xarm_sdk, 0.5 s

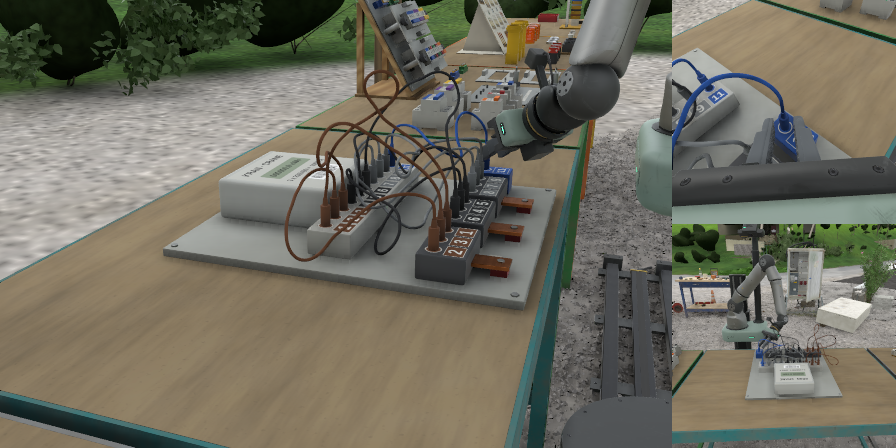R 355 201 882, 59 -58 -55, -70 -71 0, 21. Base. Camera 195 1307 1170, 34 -87 -35, -93 -36 -1
arm.set_servo_cartesian([355.3, 201.4, 882.3, 179.8, -56.3, -44.3])
arm.set_gripper_position(163)
base.move(0.0, 0.0, 0.0)

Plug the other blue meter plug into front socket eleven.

arm.set_servo_cartesian([336.8, 220.1, 990.8, 179.7, -56.4, -44.2])
arm.set_gripper_position(202)
base.move(0.0, 0.1, 0.0)
